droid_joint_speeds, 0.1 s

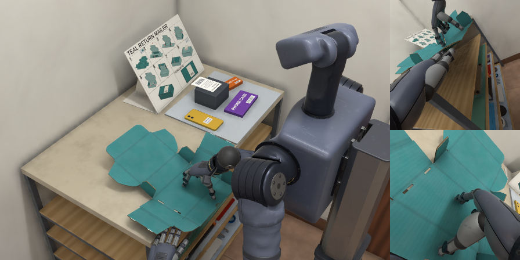R joints 7 2 -51 114 -20 -91 43, 389 32 838, -2 -1 -100, 100 7 -2, 96, tips 15 -12 123, 24 106 124, 6 107 125, -10 40 66, -21 39 60. L joints -22 17 23 97 90 -82 -96, 316 270 762, 21 -42 -88, -37 80 -47, 27, tips 55 -104 74, 27 -143 97, 4 -150 106, -17 -144 98, -32 -119 91. Torso joints 741. Base. Camera -253 873 1980, 48 -61 -64, -78 -62 0

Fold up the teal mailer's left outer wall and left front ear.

[-0.03, 0.02, -0.02, 0.06, -0.03, -0.02, 0.01, 0.08, 0.000, 0.000, 0.000, 0.000, 0.000, 0.000, 0.000, 0.000, 0.000, 0.000, 0.000, 0.000, 0.000, 0.000, 0.000, -0.82, -0.35, 0.23, 1.20, -0.46, 0.46, 0.68, 0.71, 0.000, 0.000, 0.000, 0.000, 0.000, 0.000, 0.000, 0.000, 0.000, 0.000, 0.000, 0.000, -0.020, 0.004, -0.002, 0.000, 0.000, 0.000, 0.00]
